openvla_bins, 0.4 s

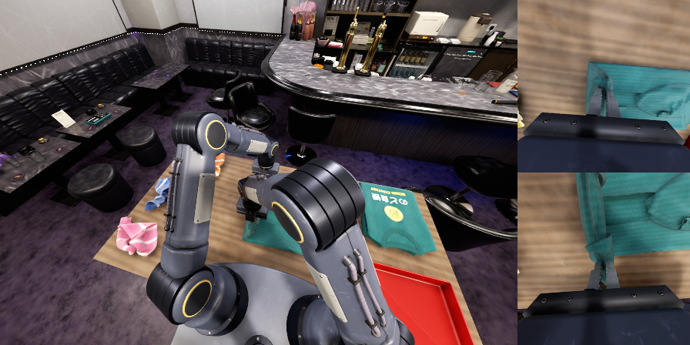R -19 189 694, 1 65 76, 97 19 -17, 8. L 31 43 818, 1 64 77, 97 19 -17, 8. Base. Camera 818, 0 -64 -76

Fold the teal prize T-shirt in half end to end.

128 128 128 128 128 128 13 128 128 128 128 128 128 12 128 38 127
